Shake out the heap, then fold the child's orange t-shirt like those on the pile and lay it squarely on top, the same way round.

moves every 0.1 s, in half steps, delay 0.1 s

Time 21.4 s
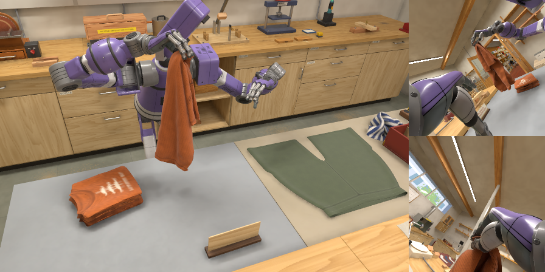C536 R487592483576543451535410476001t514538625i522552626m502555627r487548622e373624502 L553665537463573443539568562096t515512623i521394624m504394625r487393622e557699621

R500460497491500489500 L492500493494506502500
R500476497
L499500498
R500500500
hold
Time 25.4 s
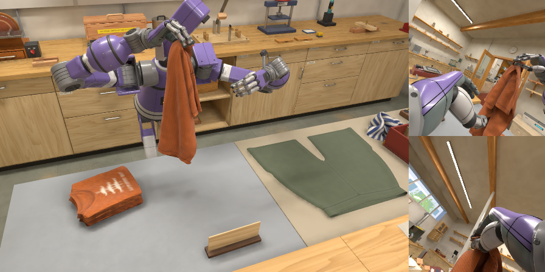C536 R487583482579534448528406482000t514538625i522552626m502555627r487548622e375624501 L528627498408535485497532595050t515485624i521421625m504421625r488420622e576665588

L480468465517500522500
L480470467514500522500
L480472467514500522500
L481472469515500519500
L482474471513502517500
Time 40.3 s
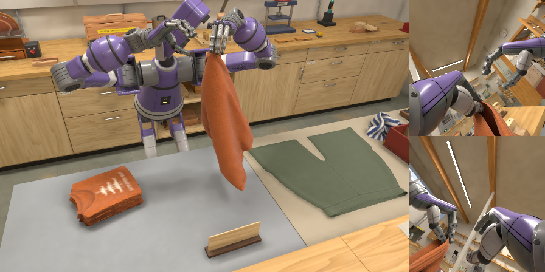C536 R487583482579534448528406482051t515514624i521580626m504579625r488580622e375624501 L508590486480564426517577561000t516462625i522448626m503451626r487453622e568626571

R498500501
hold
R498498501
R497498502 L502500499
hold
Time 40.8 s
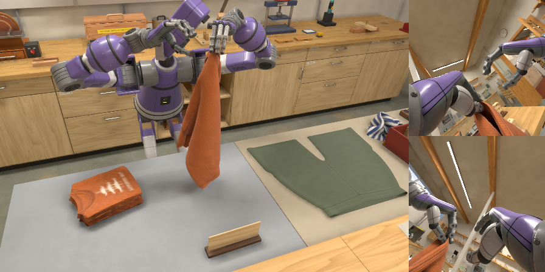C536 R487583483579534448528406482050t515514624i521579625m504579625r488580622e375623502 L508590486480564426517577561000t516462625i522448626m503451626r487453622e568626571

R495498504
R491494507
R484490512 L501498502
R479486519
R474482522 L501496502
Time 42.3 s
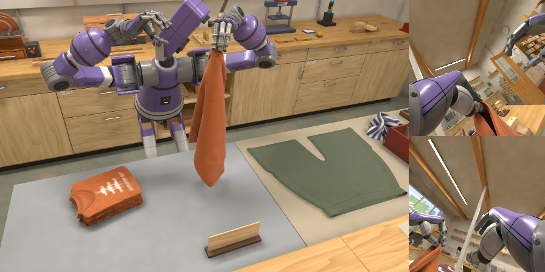C536 R468579490583535457520409465050t515514624i521579625m504579625r488580622e361627509 L509588486483564425515577562000t516462625i522448626m503451626r487453622e568625571

R464540490530496487500 L504494505500494500500e499488508
R466542488530496487500 L504494505500494500500
R469544489527498486500 L506492505500494500500
R474544490527496486500 L505494504501494502500
R477544490527496486500 L504494502500494500500
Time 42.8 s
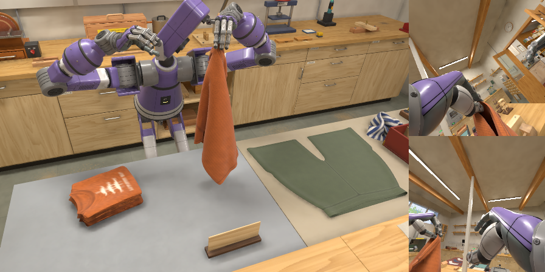C536 R458591488589533470509420440050t515514624i521579625m504579625r488580622e350638516 L511586487487564425510576564000t516462625i522448626m503451626r487453622e567622573

R481540492529496488500 L502496503500494500500
R485540494529496488500 L502496503500494500500
R487538493527496486500 L502496503502494499500
R487542493529498485500 L501496502
R487542493530498487500 L501496502500496500500
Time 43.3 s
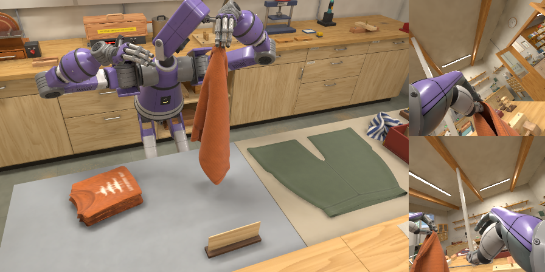C536 R454601486594528480503435424050t515514624i521579625m504579625r488580622e345642522 L512585488491565424508576564000t516462625i522448626m503451626r487453622e567621573

R489542493529496488500 L504496502500494500500
R489540493526496488500 L502496503
R491540495526496488500 L501496502500496500500
R492540493526496488500 L501496502500496500500
R492540493526498488500 L501496502500496500500
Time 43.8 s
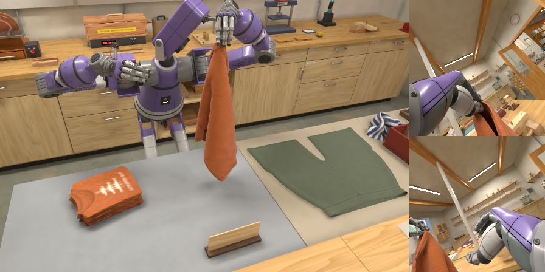C536 R451613485598519490499459409050t515514624i521579625m504579625r488580622e340647530 L513584489494565424505576565000t516462625i522448626m503451626r487453622e566619573

R494538495524498489500 L503496500500496500500
R495540494523496490500 L503498500500496500500
R495538494521496491500 L501498502500496500500
R496536495523498490500 L501498502500496500500
R499534496520498490500 L501496502500496500500
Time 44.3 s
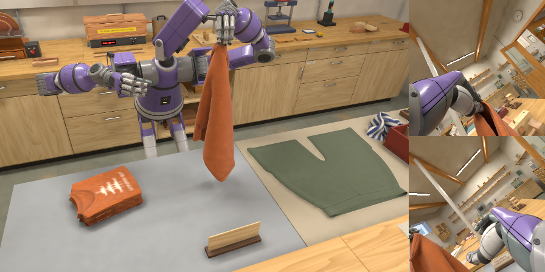C536 R450623484599510496498480402050t515514624i521579625m504579625r488580622e337648535 L513583489497565424503576565000t516462625i522448626m503451626r487453622e565618572

R499534496518498491500
R498532494517498492500 L500498500500498500500e497504490
R499530493517498492500 L500498500500496500500e498508484
R501528494517496492500 L500498500e497504487
R501526494515498493500
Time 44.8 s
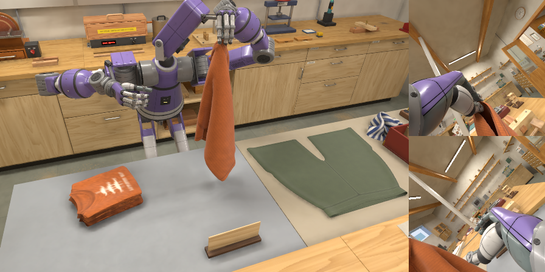C536 R450630482600502499499495400050t515514624i521579625m504579625r488580622e336649537 L513583489499565424501576565000t516462625i522448626m503451626r487453622e564619570

R499520496512498496500 L501500502500498500500
hold
R500502500
hold
hold
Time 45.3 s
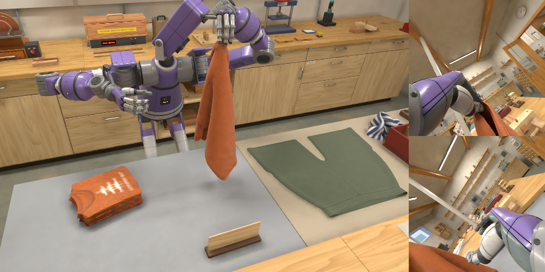C536 R450633482600500500500501400050t515514624i521579625m504579625r488580622e336649537 L514583489499565424500576565000t516462625i522448626m503451626r487453622e564619570

hold
hold
hold
hold
hold
hold
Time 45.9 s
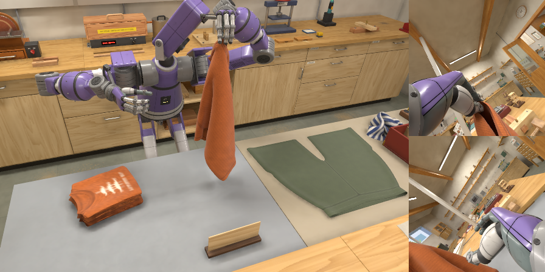C536 R450633482600500500500501400050t515514624i521579625m504579625r488580622e336649537 L514583489499565424500576565000t516462625i522448626m503451626r487453622e564619570

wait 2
L499500498
L500500497500498500500
L501500494500494500500
L501500492499492498500
L501502489500490500500
L502502486500490500500
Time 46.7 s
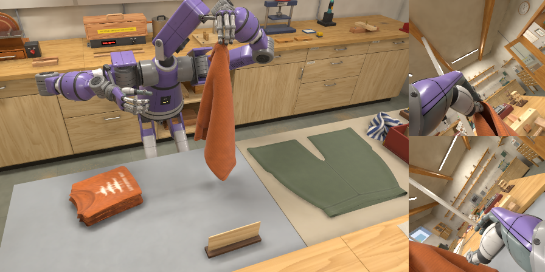C536 R450633482600500500500501400050t515514624i521579625m504579625r488580622e336649537 L514583488503565424498576565000t516462625i522448626m503451626r487453622e564618569

L503502485500488500500
L504502482500486500500
L504502479500482500500
L504502479500482500500
L504502479499482498500
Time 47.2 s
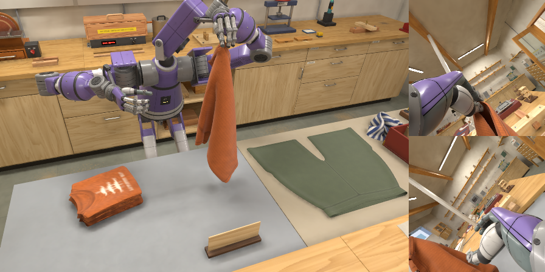C536 R450633482600500500500501400050t515514624i521579625m504579625r488580622e336649537 L515584482514565425488576564000t516462625i522448626m503451626r487453622e560615564

L506502478499480498500
L506502475500480500500e476498466
L505504474500480500500
L504504472500478500500
L506502475497478500500
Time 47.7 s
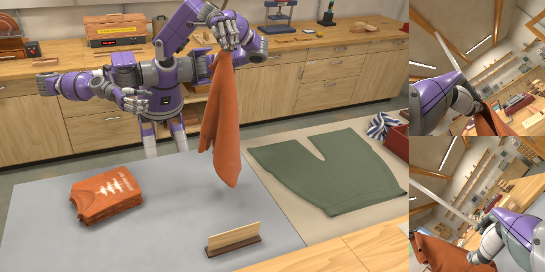C536 R450633482600500500500501400050t515514624i521579625m504579625r488580622e336649537 L517585476526565429478576561000t516461625i522448626m503451626r487453622e555614558

L506502475497478500500
L505504474500480500500
L505502474500480500500t506455473
L506502475500480500500
L504502476499480498500
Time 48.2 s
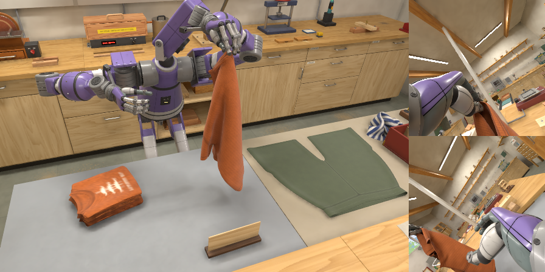C536 R450633482600500500500501400050t515514624i521579625m504579625r488580622e336649537 L519585469540564435466576555000t516461625i522448626m503451626r487453622e546610551

L504502476499482498500
L504504479500484500500
L504502482500484500500
L505502484500486500500
L503500485499488498500
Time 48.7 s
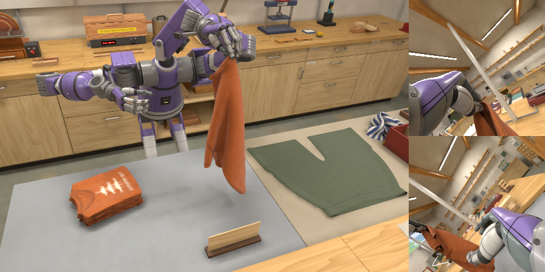C536 R450633482600500500500501400050t515514624i521579625m504579625r488580622e336649537 L521586464549564441458577549000t516461625i522448626m503452626r487453622e540609547

L503502488499490498500
L503502490500492500500
L501500494500494500500
L501500494
hold
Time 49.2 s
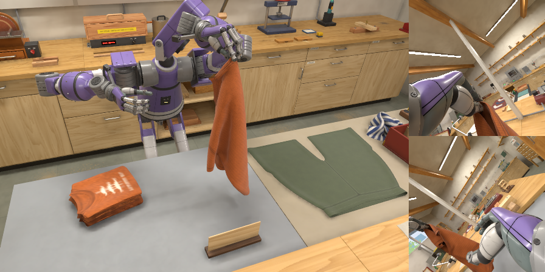C536 R450633482600500500500501400050t515514624i521579625m504579625r488580622e336649537 L521586462554564445455577545000t516461625i522448626m503452626r487453622e535608544

L500500500
hold
hold
hold
hold
hold
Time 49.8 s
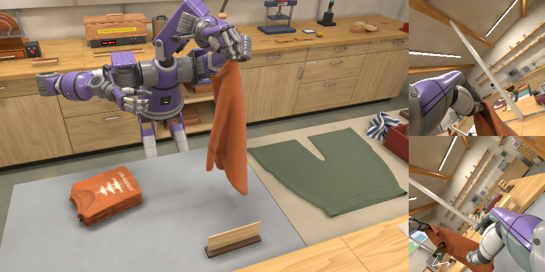C536 R450633482600500500500501400050t515514624i521579625m504579625r488580622e336649537 L521586461554564445455577546000t516461625i522448626m503452626r487453622e535608544

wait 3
R501500502502500499500
R506498505508496494500
R514496512519488488500
R522496518530482480500
R528492526540478474500
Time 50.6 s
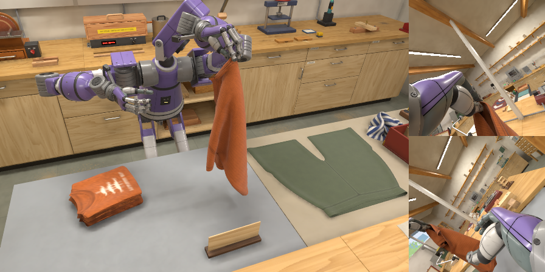C536 R452632484600494505506510401050t515514624i521579625m504579625r488580622e337650535 L521586462554564445455577546000t516461625i522448626m503452626r487453622e535608544

R532490531551474468500
R534484534562468465500
R534480537573464461500
R534474537582460459500e517500467
R534470537593456456500e520498464 Le501496502
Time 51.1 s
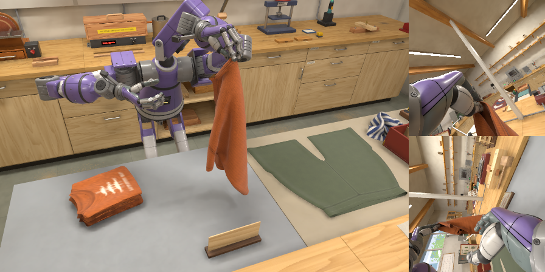C536 R459627492590460517537548420050t515514624i521579625m504579625r488580622e339651529 L521586462554564445455577546000t516461625i522448626m503452626r487453622e535608544

R532466531601452455500e522500460
R531464527614448455500e527504456
R526462518620444455500e530504457
R525466509624442457500e533504457
R524468499632438458500e537504456
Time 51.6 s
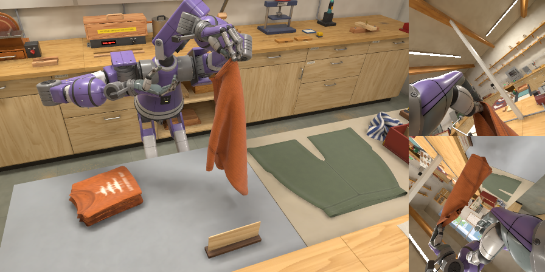C536 R467616498557419482582554519050t515514624i521579625m504579625r488580622e348651517 L522587461554564445455577546000t516461625i522448626m503452626r487453622e535608544

R524474489633436460500e537500459
R525484480633436460500e539504459
R526492472635436459500e545504460
R530502467637436458500e548506461
R532510463635440456500e549506462
